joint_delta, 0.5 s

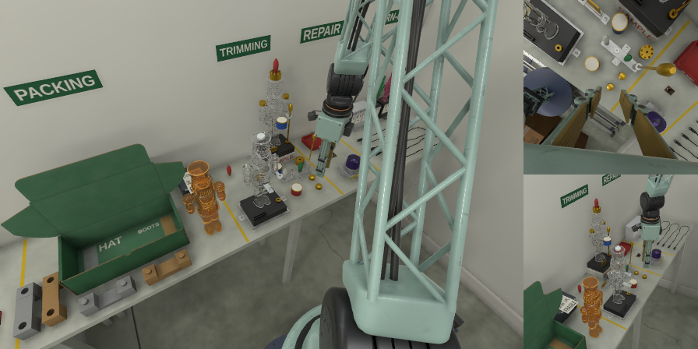R joints 38 37 123 0 21 -67, 527 -383 878, 0 0 -100, 49 -87 -1, 48. Torso joints 119. Camera 50 168 1550, 60 -36 -72, -51 -86 0

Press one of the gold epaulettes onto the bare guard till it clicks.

R500497500500502500500 T448
